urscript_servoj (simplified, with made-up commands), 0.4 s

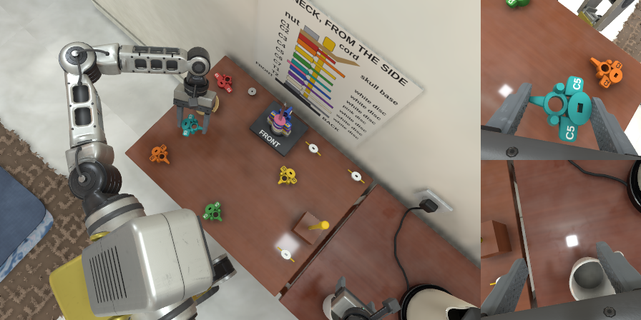R joints 113 79 -104 117 -91 71 21, 447 -326 183, 41 13 -90, 30 -95 0, 80. L joints 99 74 -107 103 125 -93 71, 318 298 114, -44 -41 -80, -69 73 0, 67. Torso joints 361. Base. Camera 263 -67 1117, 12 19 -97, 86 -52 0
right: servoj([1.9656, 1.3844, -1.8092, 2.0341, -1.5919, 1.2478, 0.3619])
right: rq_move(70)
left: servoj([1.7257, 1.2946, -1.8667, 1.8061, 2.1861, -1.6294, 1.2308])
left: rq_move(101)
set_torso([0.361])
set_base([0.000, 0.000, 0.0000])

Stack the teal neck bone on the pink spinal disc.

right: servoj([1.9692, 1.3836, -1.8062, 2.0324, -1.5874, 1.2530, 0.3608])
left: servoj([1.8292, 1.2200, -1.7949, 1.7456, 2.3017, -1.5683, 1.5846])
left: rq_move(116)
set_torso([0.359])
set_base([0.000, 0.000, 0.0001])
